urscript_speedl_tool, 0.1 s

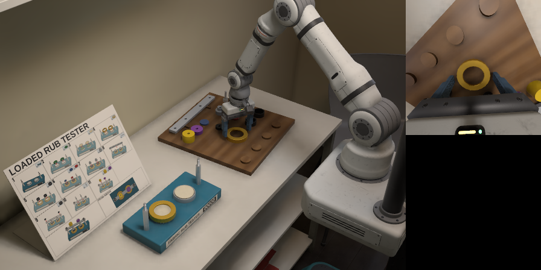R 135 1155 1634, 0 100 0, -90 0 -43, 90. Base. Camera 1203, 0 58 81, 100 -1 0

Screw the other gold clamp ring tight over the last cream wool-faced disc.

speedl(in_tool([0.003, 0.000, 0.026, 0.00, 0.00, 0.00]), a=5)
rq_move(46)
set_base([0.000, 0.000, 0.00])
